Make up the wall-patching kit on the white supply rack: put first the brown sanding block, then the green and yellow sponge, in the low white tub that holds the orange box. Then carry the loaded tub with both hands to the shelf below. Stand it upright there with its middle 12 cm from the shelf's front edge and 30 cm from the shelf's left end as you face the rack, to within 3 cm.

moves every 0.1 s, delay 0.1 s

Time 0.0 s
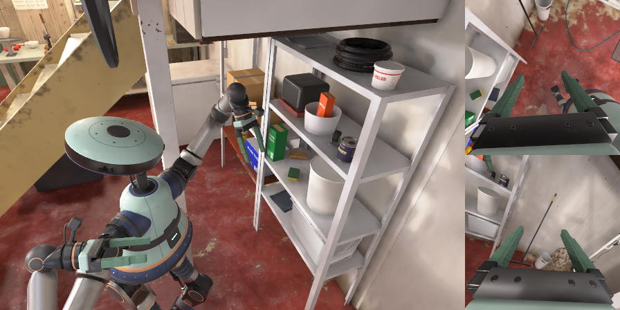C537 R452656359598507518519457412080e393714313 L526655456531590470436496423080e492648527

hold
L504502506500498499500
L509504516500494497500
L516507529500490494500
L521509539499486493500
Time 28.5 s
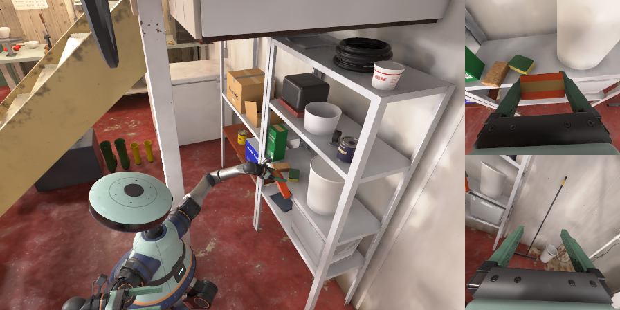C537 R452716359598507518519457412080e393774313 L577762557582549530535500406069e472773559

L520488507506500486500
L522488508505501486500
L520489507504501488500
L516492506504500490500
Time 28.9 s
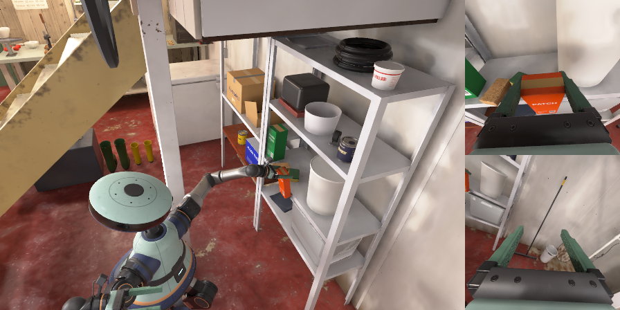C537 R452717359598507518519457412080e393774313 L585758560589533533535500406069e472773559

L509495503
hold
hold
L500499500500500499490
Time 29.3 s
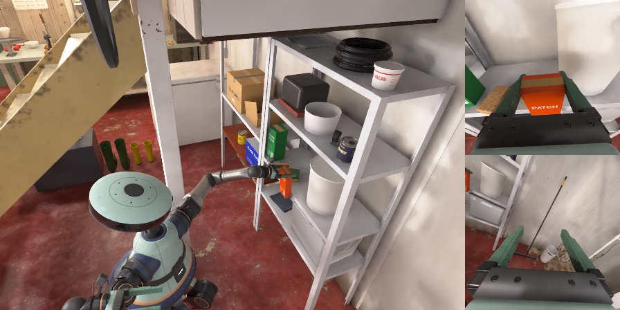C537 R452717359598507518519457412080e393774313 L589756561591524534535500406069e472773559

hold
hold
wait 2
L493492497
L486484495
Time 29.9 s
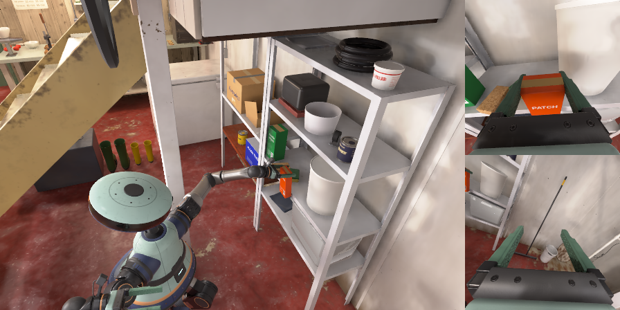C537 R452717359598507518519457412080e393774313 L589756561591524534535500406069e472773559

L481476494
L481469494500501499500e502502499
L485461497501502497500
L491455500501502496500
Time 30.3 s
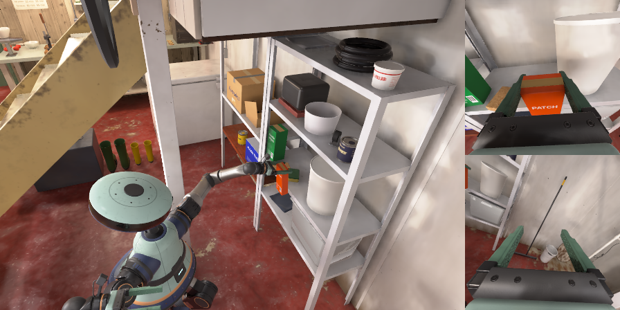C537 R452717359598507518519457412080e393774313 L582746559591524533534500406069e472774559

L494453501501502496500
L494452502502502496500
L494452502502502496500
L494452502501502496500
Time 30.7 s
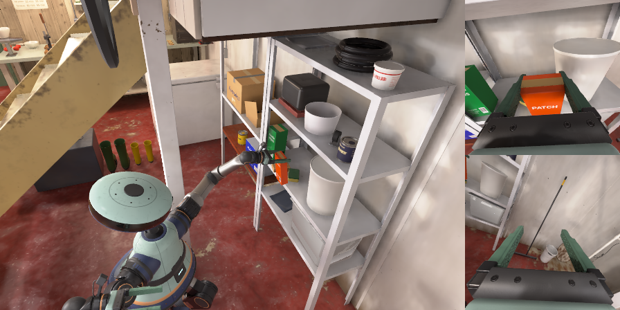C537 R452716359598507518519457412080e393774313 L578726559594518530531500405069e476768559

L494453502501502496500
L495459501501502497500
L496468501501502497500
L497476500
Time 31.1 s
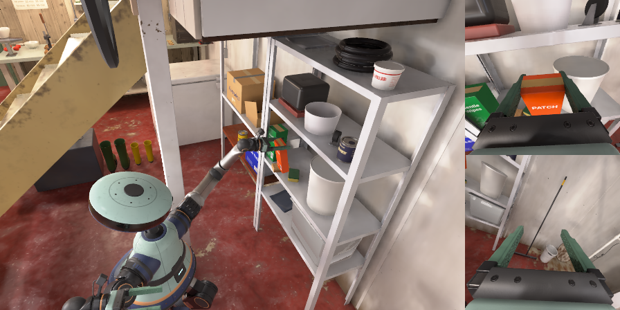C537 R452717359598507518519457412080e393774313 L576707560595513527527500404069e482759557

L498487501
L499495500500500499500
hold
hold
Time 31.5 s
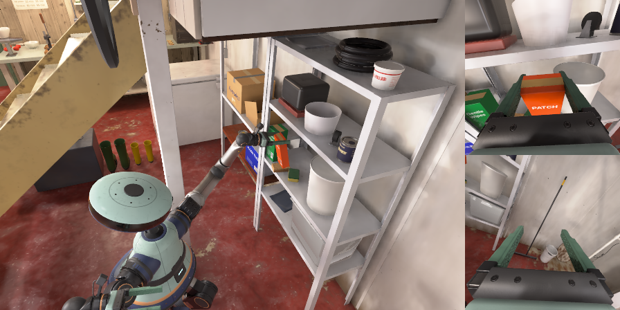C537 R452717359598507518519457412080e393774313 L575700560596511526526500403069e484756556

hold
R500498500 L500498500
R500495500e500495500 L500494500e501495500
R500491500e502491500 L500490499e500491500
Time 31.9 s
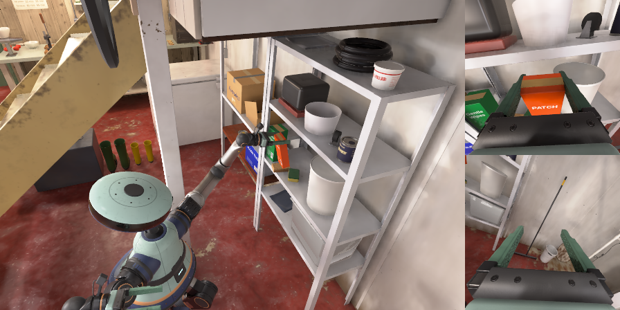C537 R452716359598507518519457412080e393774313 L575700560596511526526500403069e484756556

R500488499e502488500 L500486499e500487500
R500485500e501485500 L500484500e500485500
R499481500e499481500 L499480500e500481500
R499478500e498478500 L499477500e500479500
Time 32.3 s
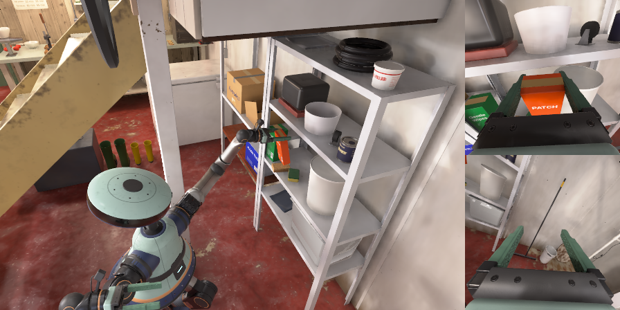C537 R452711359598507518519457412080e393768313 L575695560596511526526500403069e484751556

R500475500e496475500 L500475500e501477499
R500476500e497475500 L500475500e502477499
R500479500e499479500 L499477500e501479500
R500481499e501482500 L500481499e500481500
